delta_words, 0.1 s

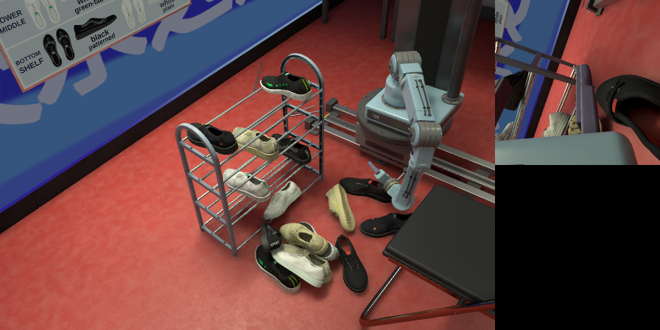R 437 1453 1490, -34 0 94, 56 80 21, 72. Base. Camera 1593, -7 67 74, 99 10 0

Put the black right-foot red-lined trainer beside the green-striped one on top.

R right 17 up 4 near 5 tipaway 6 ccw 9 tipright 11
